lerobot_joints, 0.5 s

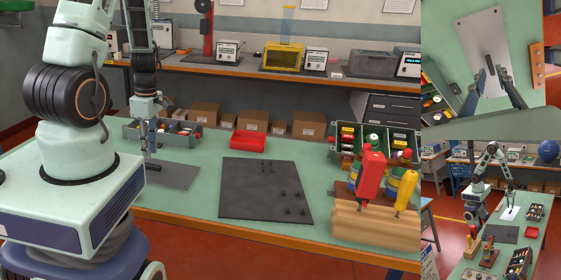R joints 10 27 13 134 -16 21 -71, 368 12 81, -1 0 -100, -100 5 1, 30. Torso joints 445. Base. Camera -426 -371 555, 87 20 -45, 24 -97 3
{"j1.pos": 9.7, "j2.pos": 26.6, "j3.pos": 12.8, "j4.pos": 134.1, "j5.pos": -15.5, "j6.pos": 21.0, "j7.pos": -70.9, "grip.pos": 22, "t1.pos": 445.1, "forward.pos": 0.0, "left.pos": 0.0, "turn_left.pos": 0.0}

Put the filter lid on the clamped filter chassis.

{"j1.pos": 8.4, "j2.pos": 28.6, "j3.pos": 11.5, "j4.pos": 133.7, "j5.pos": -16.5, "j6.pos": 19.2, "j7.pos": -69.8, "grip.pos": 22, "t1.pos": 445.0, "forward.pos": 0.1, "left.pos": 0.0, "turn_left.pos": 0.0}
